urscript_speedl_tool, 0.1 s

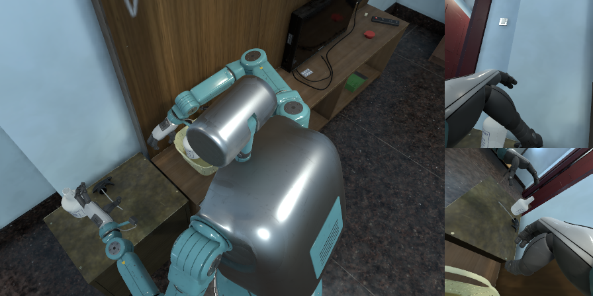R -221 1046 754, -11 99 12, -88 -4 -47, 43, tips 15 18 124, 21 75 125, 4 76 125. L -411 1022 527, -11 33 94, 83 55 -10, 96, tips 15 18 119, 21 -112 120, 4 -113 121. Base. Camera 1225, 1 82 58, 100 -1 0

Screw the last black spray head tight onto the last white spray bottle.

speedl(in_tool([0.041, 0.189, 0.112, -0.07, -0.15, -0.25]), a=5) # right
rq_move(141) # right
set_thumb([0.000, 0.000, 0.000]) # right
set_index([0.000, 0.000, 0.000]) # right
set_middle([0.000, 0.000, 0.000]) # right
speedl(in_tool([-0.170, 0.067, -0.033, -0.14, 0.14, -0.64]), a=5) # left
rq_move(0) # left
set_thumb([0.000, 0.000, 0.000]) # left
set_index([0.000, 0.000, 0.000]) # left
set_middle([0.000, 0.000, 0.000]) # left
set_base([0.000, 0.000, 0.00])
